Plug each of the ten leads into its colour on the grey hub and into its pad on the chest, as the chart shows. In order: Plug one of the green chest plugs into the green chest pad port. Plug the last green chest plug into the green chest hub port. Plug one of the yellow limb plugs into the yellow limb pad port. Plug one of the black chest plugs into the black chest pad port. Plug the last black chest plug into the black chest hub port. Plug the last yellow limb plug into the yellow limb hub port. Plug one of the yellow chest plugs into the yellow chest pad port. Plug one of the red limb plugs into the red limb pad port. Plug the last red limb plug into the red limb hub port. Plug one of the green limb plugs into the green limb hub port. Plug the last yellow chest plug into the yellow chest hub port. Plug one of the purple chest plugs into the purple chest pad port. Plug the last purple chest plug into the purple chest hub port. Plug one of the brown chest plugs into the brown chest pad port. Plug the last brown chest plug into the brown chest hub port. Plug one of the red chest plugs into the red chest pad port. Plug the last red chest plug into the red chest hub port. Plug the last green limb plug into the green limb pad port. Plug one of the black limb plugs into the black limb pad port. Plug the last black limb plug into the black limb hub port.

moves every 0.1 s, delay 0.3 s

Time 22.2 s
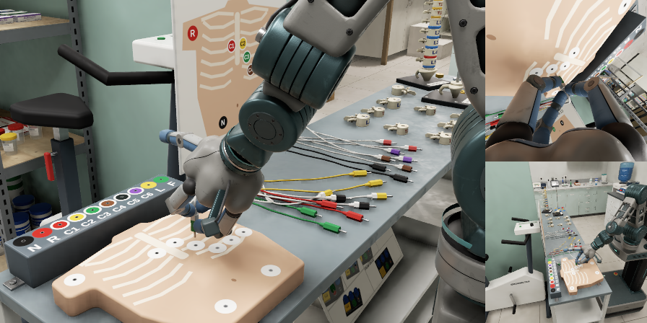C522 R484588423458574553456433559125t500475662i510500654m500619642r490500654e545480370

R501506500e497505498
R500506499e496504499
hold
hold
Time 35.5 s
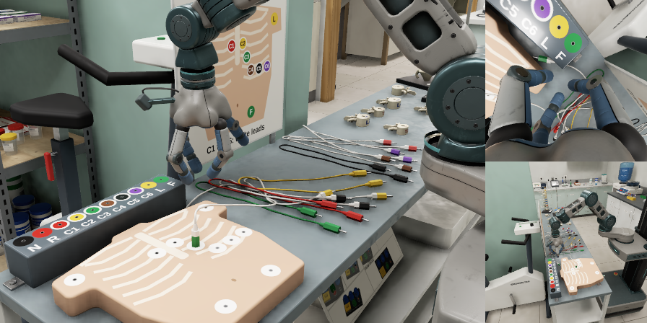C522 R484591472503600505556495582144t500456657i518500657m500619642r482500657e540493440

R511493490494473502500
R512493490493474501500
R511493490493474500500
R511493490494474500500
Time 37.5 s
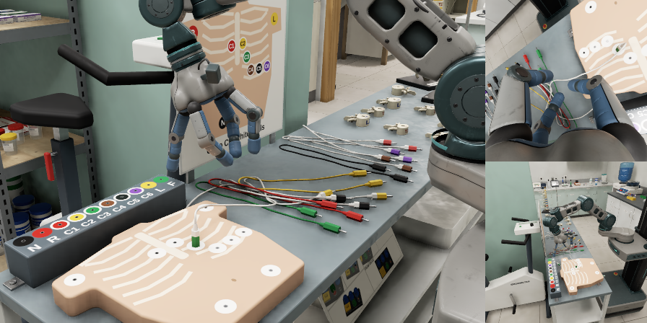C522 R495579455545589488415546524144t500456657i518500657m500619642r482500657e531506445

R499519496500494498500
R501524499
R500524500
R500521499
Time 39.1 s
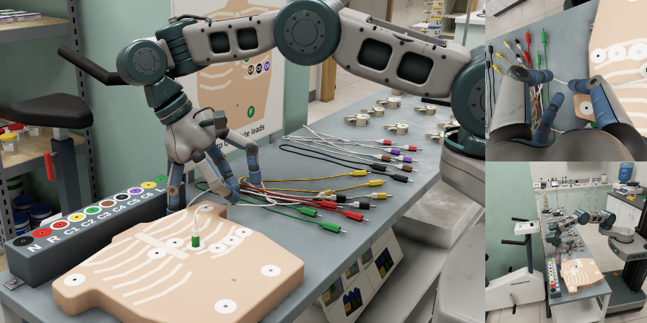C522 R496596456554584500416554499144t500456657i518500657m500619642r482500657e527526447

R504500508
R504500509
R504500510
R505500510
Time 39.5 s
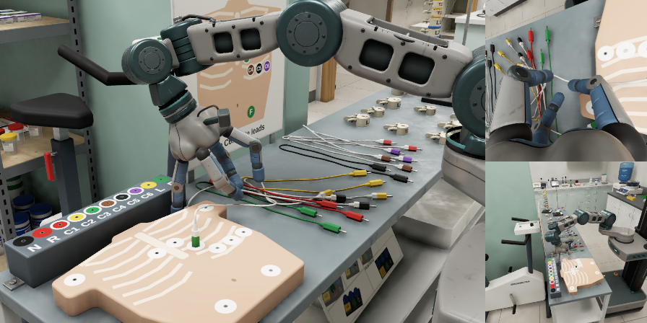C522 R498596459554584500416554499144t500456657i518500657m500619642r482500657e528527449

R506500510
R506499510
R506500510
R507500510
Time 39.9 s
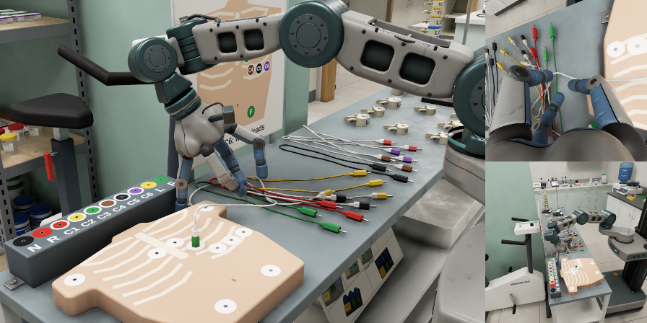C522 R500596463554584500416554499144t500456657i518500657m500619642r482500657e529528451

R507500508
R504500505
hold
hold
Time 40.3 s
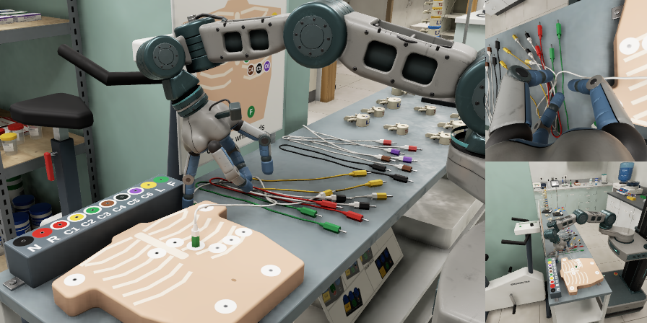C522 R502596467554584500416554499144t500456657i518500657m500619642r482500657e532528453

hold
R503503502500502504500
R505506504500504507500
R506507504500506508500
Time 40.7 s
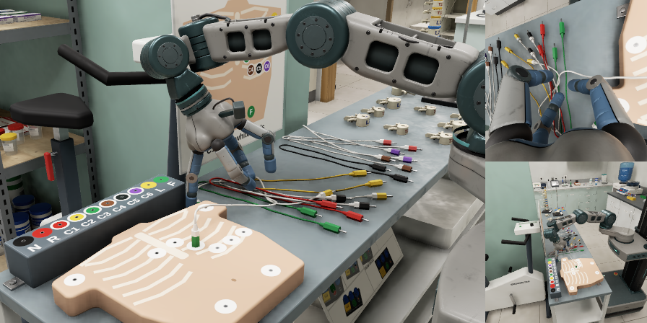C522 R503596468554584500416554499144t500456657i518500657m500619642r482500657e532529454

R503506501500506507500
R502504499500506505500
R503502498500506502500
R505500495500506500500
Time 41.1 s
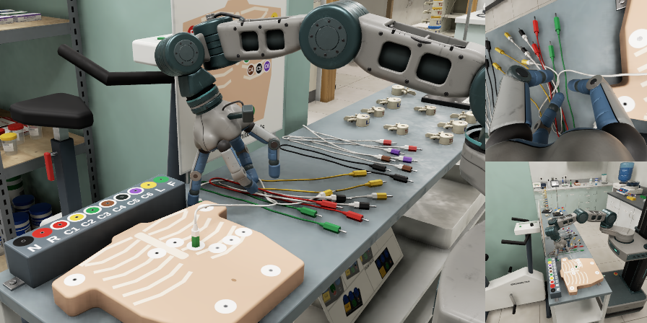C522 R505599469545589497411545506144t500456657i518500657m500619642r482500657e538530456

R508500492500506500500
R511500492500507500500m500499500
R511500492500507500500
R510500491500507500500
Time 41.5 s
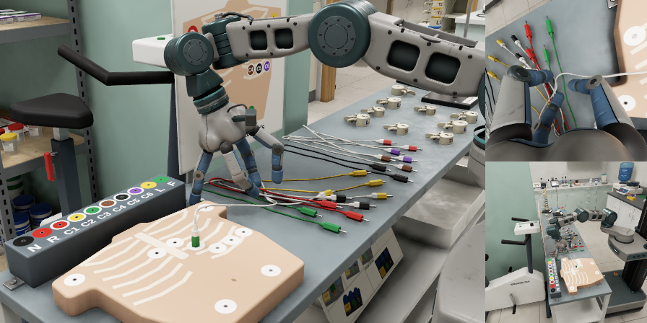C522 R507599467543590494411543514144t500456657i518500657m500619642r482500657e542528456

R509500491499507500500
R506499495
hold
hold
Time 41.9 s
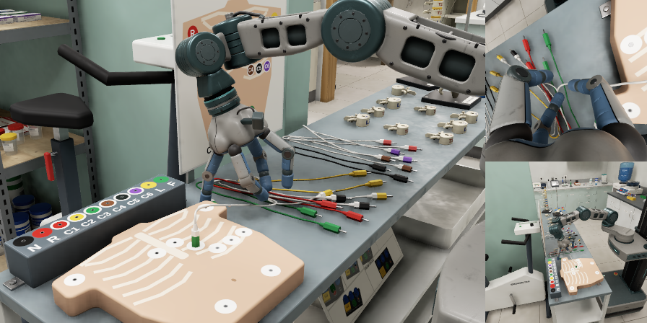C522 R511599463542590489413543523143t500456657i518500657m500618642r482500657e546526456

hold
hold
R504500497500502500500
R508500495500504500500
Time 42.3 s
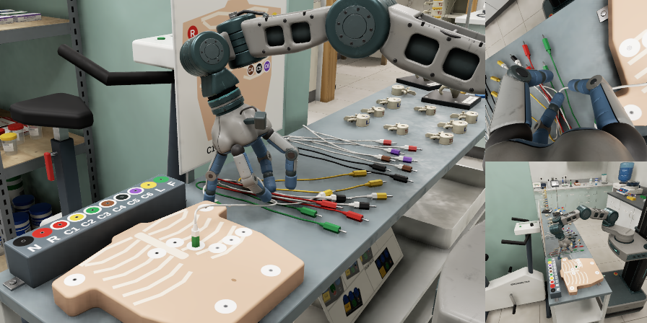C522 R512599463542590488413543524143t500456657i518500657m500618642r482500657e547525456

R511500494500505500500
R511500494500505500500
R511500493500505500500
R510500494500505500500
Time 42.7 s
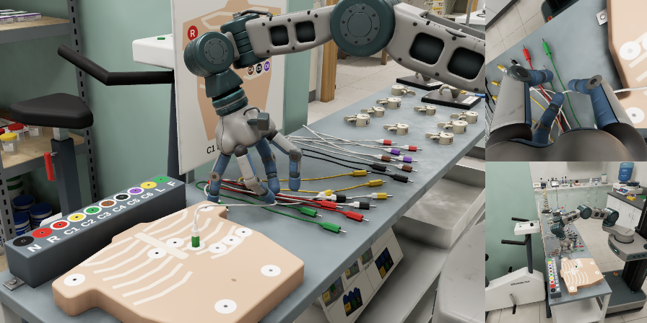C522 R514599461541590486414543528143t500456657i518500657m500618642r482500657e550524455

R507500496500504499500
R504499497500503500500
R501493496500502502500
R499487497501503504500
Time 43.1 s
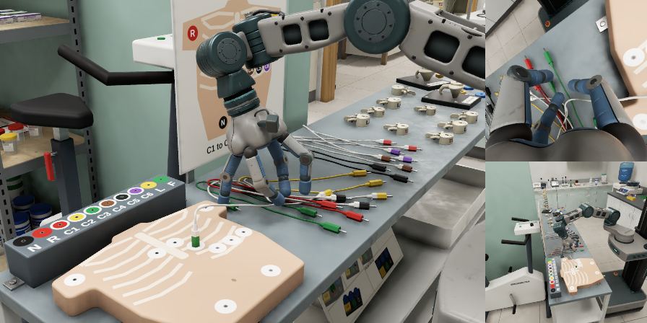C522 R518599459540590484416543534143t500456657i518500657m500618642r482500657e554523455

R493485501503505506500
R488486506504506507500
R486490508504508508500
R487494508504508508500
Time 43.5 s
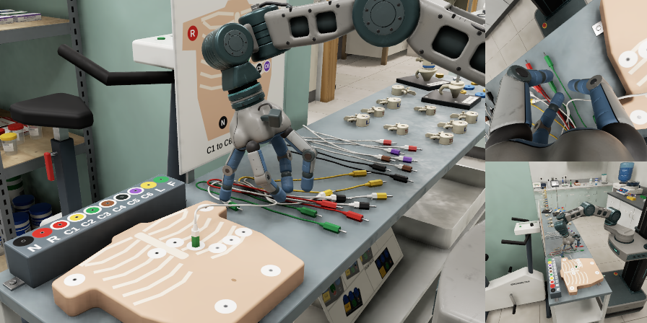C522 R517595458535593484416538539143t500456657i518500657m500618642r482500657e557520453

R492497505503505505500
hold
hold
hold
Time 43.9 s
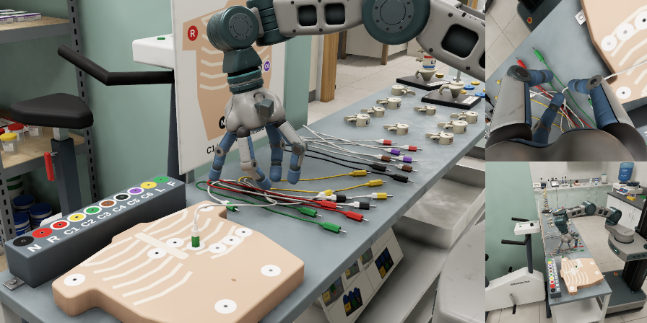C522 R512592461524596486417527549143t500456657i518500657m500618642r482500657e560520453

hold
Rt500498501m500488509
Rt500497501m500482511
Rm500482511
Rm500483508
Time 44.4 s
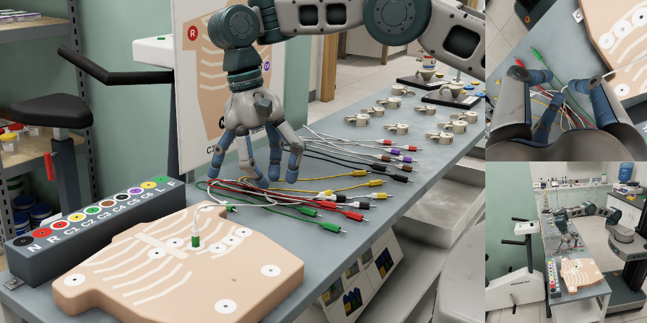C522 R512592461524596486417527549143t500456657i518500657m500618642r482500657e560520453

Rm500486506
Rm500489504
Rm500490503
Rm500492501
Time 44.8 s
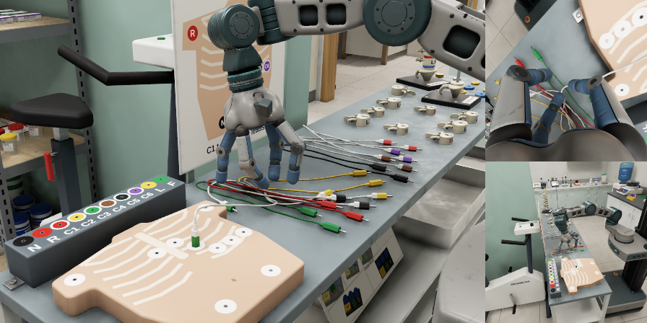C522 R512592461524596486417527549125t500453658i518500657m500598654r482500657e560520453

Rm500493501
Rm500493501
Rm500493500
Rm500493500
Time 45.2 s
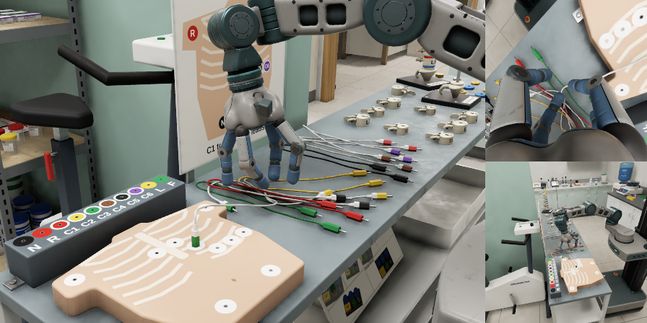C522 R512592461524596486417527549113t500453658i518500657m500586658r482500657e560520453

R499500501500501501500m500494500
R493501504502505503500m500493500
R486502509504510506500m500493499
R479503513507514509500m500493499
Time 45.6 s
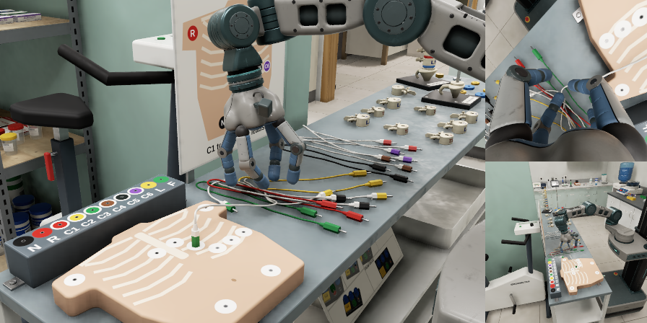C522 R512592461523596486417527549105t500453658i518500657m500578658r482500657e560520453

R474504517509517511500
R472505518511518511500
R473505517511518511500
R479504512509513508500
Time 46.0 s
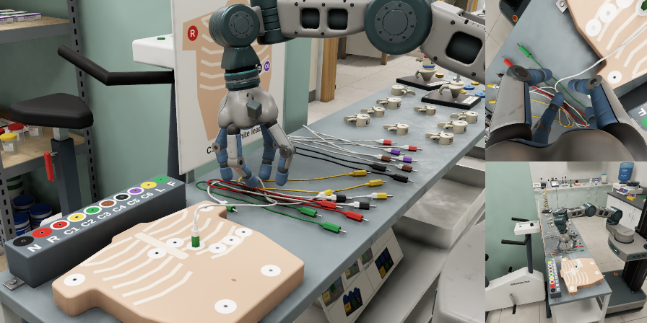C522 R505593465512599491424515563097t500453658i518500657m500570658r482500657e561528453

R486502508506509505500
R489502505505507504500e481513515
R494501504503505503500e479506520
hold
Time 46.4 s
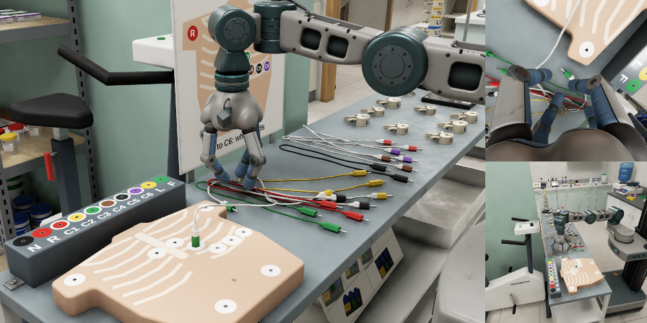C522 R494595472498600502439497579096t500453658i518500657m500568657r482500657e560542451

hold
hold
hold
hold
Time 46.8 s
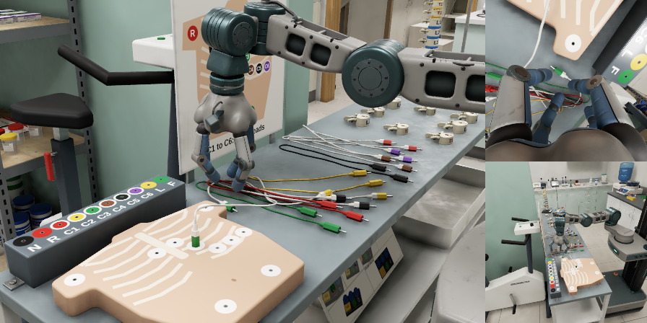C522 R492595473495600506444492582096t500453658i518500657m500568657r482500657e555544456

hold
hold
hold
hold
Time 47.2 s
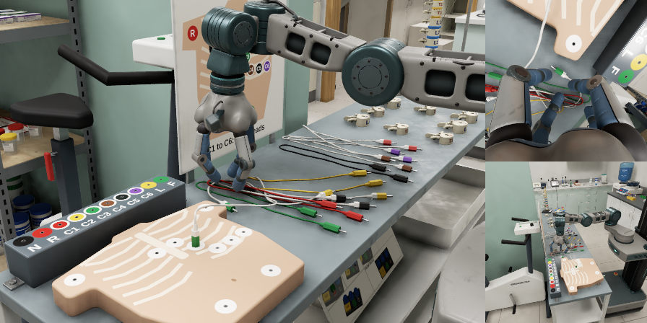C522 R492595473495600506444493582096t500453658i518500657m500568657r482500657e555544457

R499500498
R496499495498499500500
R492497489495499500500
R489496486493498500500e500482493
R487496483492498500500
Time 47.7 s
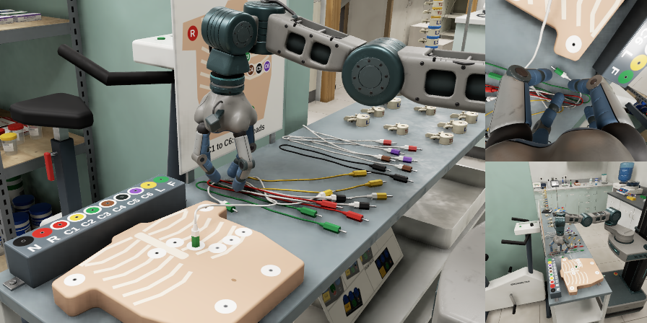C522 R491595472495600505443493582096t500453658i518500657m500568657r482500657e554543456

R487495484492498501500
R487497486494498502500
R490497492496498503500e508480488
R496499497499498503500
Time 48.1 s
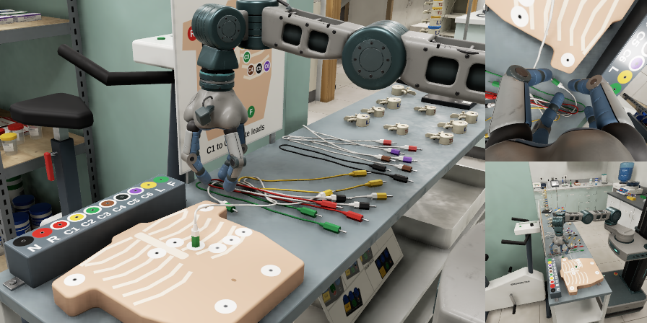C522 R486594465496600494441503581096t500453658i518500657m500568657r482500657e552535455

R504500504503498503500
R509502509506498501500
R516502512508498500500e522504476
R519502512508497499500
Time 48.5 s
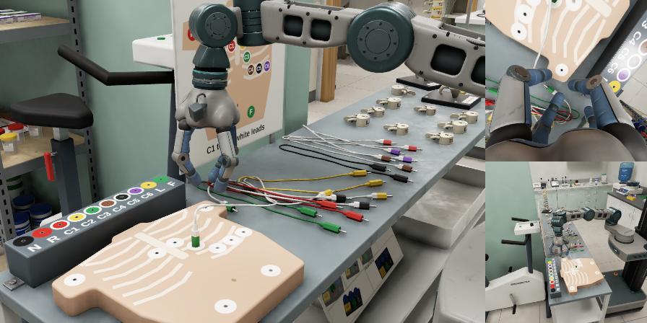C522 R484593463492599492439502579096t500453658i518500657m500568657r482500657e555531452

R522501512509497498500e517468471
R517501510507498498500e506420484
R513499508506499498500
R511500505504499498500
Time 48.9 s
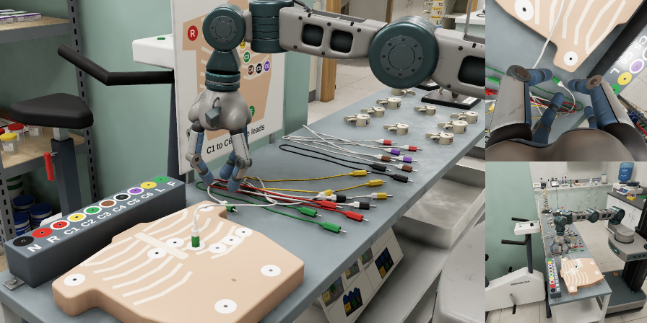C522 R490594468493600500436495577096t500453658i518500657m500568657r482500657e562531444

hold
hold
hold
hold
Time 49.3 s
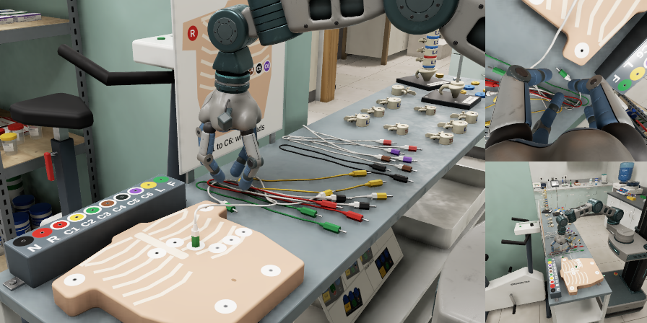C522 R494594471495600505435493575096t500453658i518500657m500568657r482500657e563514442

hold
hold
R497510502
R494520504501500500500
R492525506
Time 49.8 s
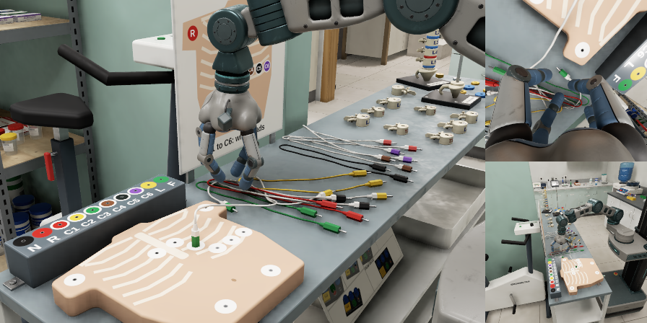C522 R494594471495600505435493575096t500453658i518500657m500568657r482500657e563514442

R493523505
R496518503500501500500
R498512502
R499508501
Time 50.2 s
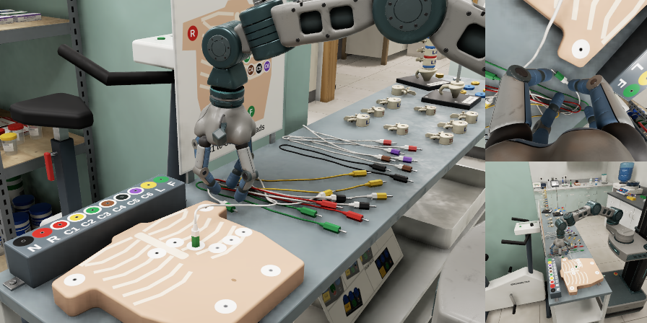C522 R491602472495600506435492575096t500453658i518500657m500568657r482500657e560518443

R500507500
hold
R500502500t500499500
hold
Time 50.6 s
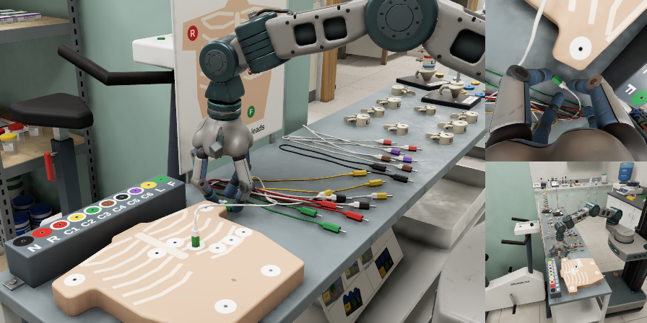C522 R490608473495600506435492576096t500453658i518500657m500568657r482500657e558521444

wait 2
Ri489500495r511500495
hold
Rt500501500i489500494r511500494
Ri489500494r511500494
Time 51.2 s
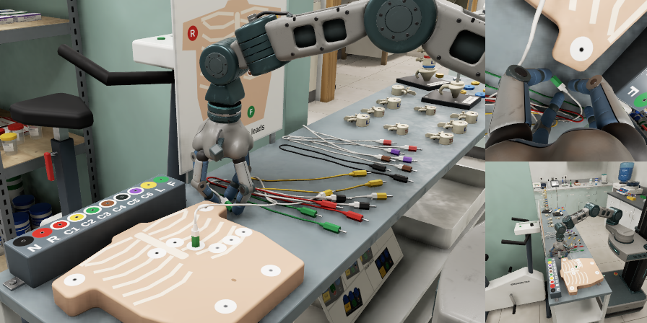C522 R490608473495600506435493576097t500452657i518500657m500568657r482500657e558521444

R500500500i489500494r511500494
Ri490500494r510500494
hold
Rt500499500
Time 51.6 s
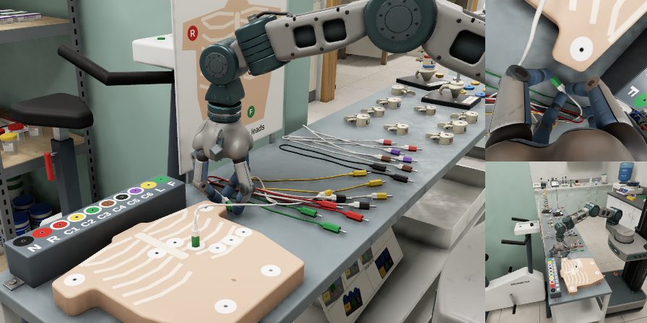C522 R490608473495600506435493576096t500453657i510500654m500568657r490500654e558521444

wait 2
R500489500
R500477500e504491498
R500470499e505489497
R500471500e504489498
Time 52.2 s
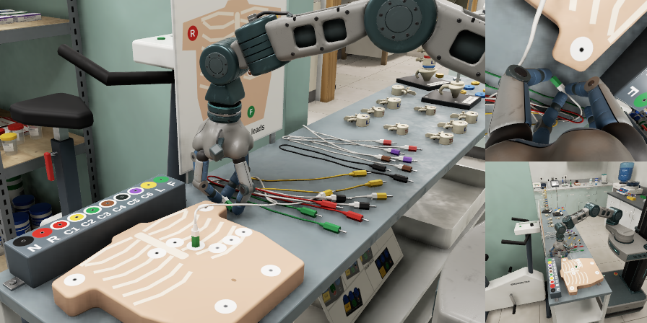C522 R491608473495600506435493576097t500452657i510500654m500568657r490500654e558521444

R500482500e501494499
R500494500e500497500
Re499500500
hold
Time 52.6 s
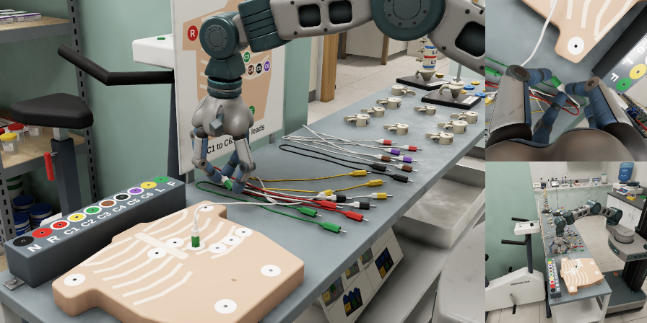C522 R491596473495600506435492576097t500452657i510500654m500568657r490500654e560516443

hold
Rt500512500
Rt500510503
Rt500510503
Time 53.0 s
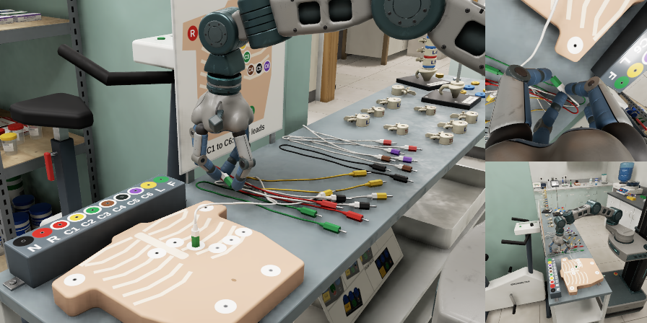C522 R490595473495600506435492576097t500452657i510500654m500568657r490500654e559516443

Rt500508503
Rt500508503
Rt500511501
hold
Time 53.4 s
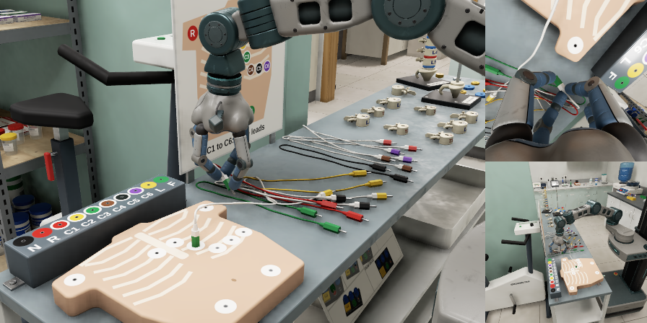C522 R490595473495600506435492576086t500463661i510500654m500568657r490500654e559516443

hold
hold
R493490495503497502500
R484480490506494505500
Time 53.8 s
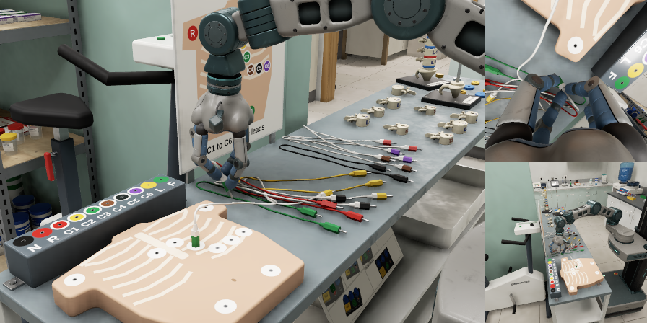C522 R490595473495600506435492576077t500472662i510500654m500568657r490500654e559516443

R475472484508491508500
R470470481509489510500
R465471478510488511500
R463474476511488512500
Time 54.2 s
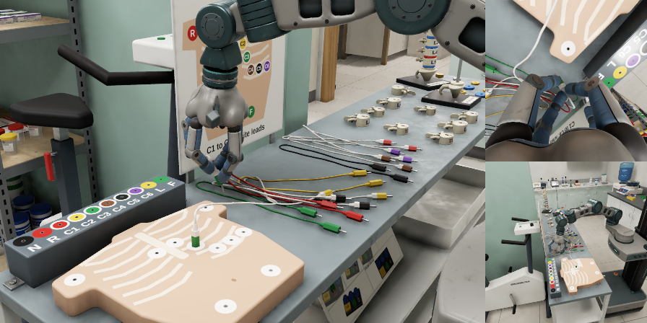C522 R484588469488599512430483570077t500472662i510500654m500568657r490500654e560513439

R461480476510488513500e499500481
R459484475509488514500
R458489475508488514500
R457493475508488513500
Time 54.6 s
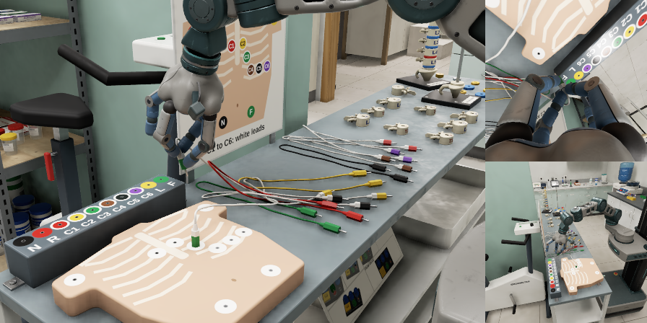C522 R468577460468592522424461553077t500472662i510500654m500568657r490500654e559510431

R457495474507488513500
R459498475506489514500
R466507480504491512500e492518494
R476518486503494508500
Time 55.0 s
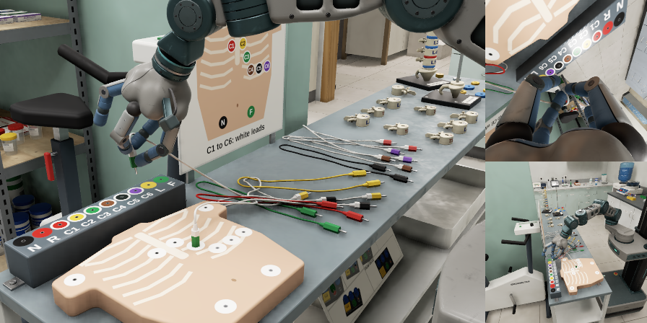C522 R450574449447581524426442534077t500472662i510500654m500568657r490500654e555512426

R487524494501497504500
R495525498500498502500
R500516501
hold
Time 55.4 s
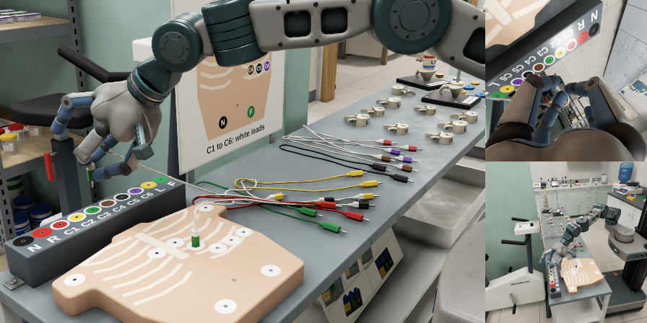C522 R439579442436573522431432524077t500472662i510500654m500568657r490500654e551519424

hold
hold
R500505500499500498500
R500509500498500495500
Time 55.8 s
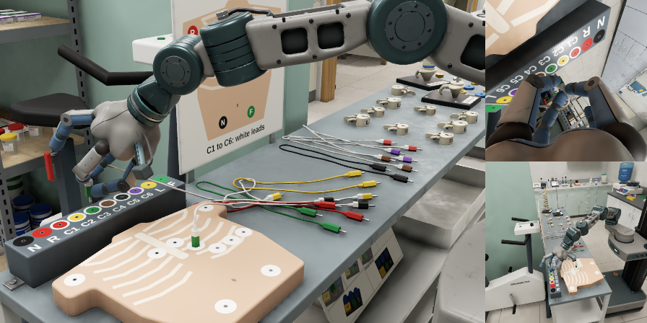C522 R439583442435573521431432524077t500472662i510500654m500568657r490500654e551521424

R499510500
R499508500
R501507500
R501506500
R500505500
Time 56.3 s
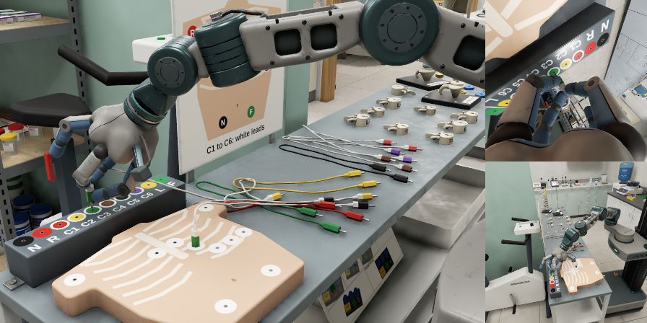C522 R439587442438576520428435525077t500472662i510500654m500568657r490500654e549522425

hold
hold
hold
R500503501498500494500
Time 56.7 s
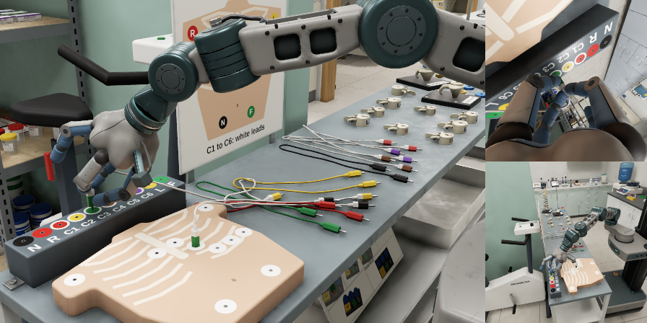C522 R439588442438576520428435525076t500473662i510500654m500568657r490500653e549522425

R499503501496500488500
R497502501494500483500
R498502501493500480500t500501500
R498502501493500480500
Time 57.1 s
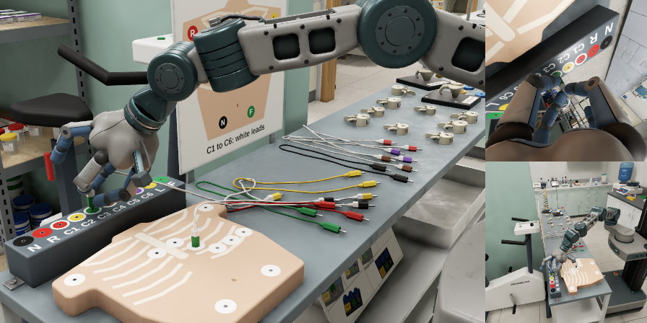C522 R439588442442579519425439526076t500473662i510500654m500568657r490500653e545522426

R498503500494500483500
R499506500496500489500
R499510500
R500514501500500498500
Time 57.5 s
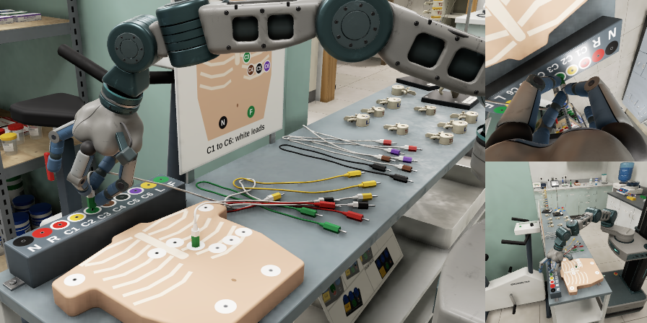C522 R438589442465593511412463531075t500474662i510500654m500568657r490500653e531521430

R500516500
R501516500
R501511500
R501506500i492500496r506500497
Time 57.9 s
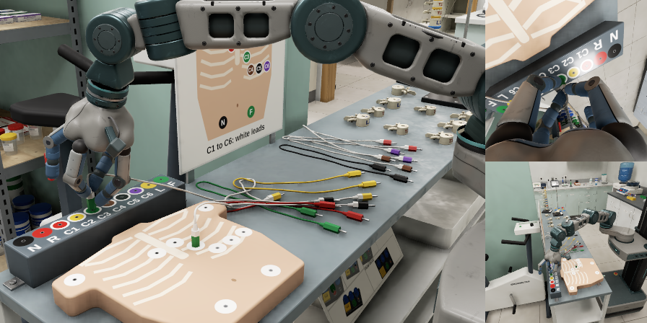C522 R438590442471595509410470531075t500474662i510500653m500568657r490500653e528522430

R502501500e501503500
R502500500
hold
hold
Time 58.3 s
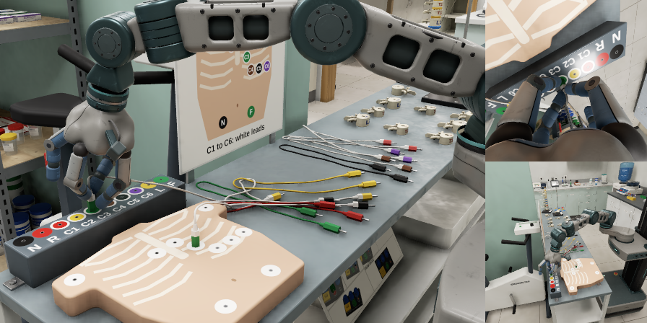C522 R438590442471595509410470531075t500474662i510500653m500568657r490500652e528522430

Rt500494498i506500500m500507500r494500500
Rt500491498
Rt500492497i506500500m500516497r494500500
Rt500491497i506500500m500516497r494500500
Rt500489498i505500501m500515496r496500501
